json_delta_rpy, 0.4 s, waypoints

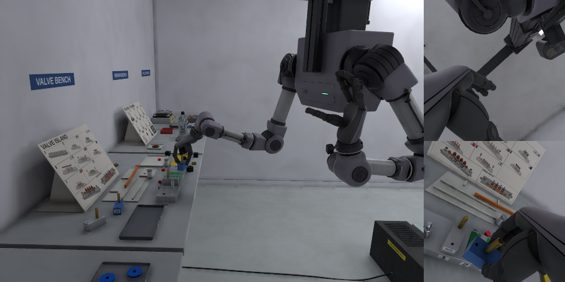R 498 -364 116, 0 1 -100, 87 -50 0, 22, tips 15 28 124, 22 65 125, 5 65 125, -12 43 56, -28 41 51. L 244 277 483, 76 -17 62, 61 -13 -78, 96, tips 15 12 123, 26 -105 124, 5 -106 125, -16 -106 122, -40 -102 103. Base. Camera 733 941 545, -27 -93 -24, -96 27 1

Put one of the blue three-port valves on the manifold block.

{"right": {"position": {"x": 9.5, "y": -41.5, "z": 0.3}, "rotation": {"roll": -0.2, "pitch": 0.0, "yaw": -20.6}, "grip": 0.07, "thumb": {"thumb_x": 4.6, "thumb_y": 36.1, "thumb_z": -15.6}, "index": {"index_x": -1.0, "index_y": -17.2, "index_z": -6.1}, "middle": {"middle_x": 0.0, "middle_y": -18.1, "middle_z": -8.3}, "ring": {"ring_x": 0.1, "ring_y": 0.1, "ring_z": 0.0}, "little": {"little_x": 0.2, "little_y": 0.1, "little_z": 0.0}}, "left": {"position": {"x": 0.2, "y": -0.1, "z": 0.1}, "rotation": {"roll": -0.1, "pitch": 0.0, "yaw": 0.0}, "thumb": {"thumb_x": 0.0, "thumb_y": -0.1, "thumb_z": 0.0}, "index": {"index_x": 0.0, "index_y": 0.1, "index_z": 0.0}, "middle": {"middle_x": 0.0, "middle_y": 0.1, "middle_z": 0.0}}, "base": {"forward": 0.0, "left": -0.1, "turn_left": 0.0}}
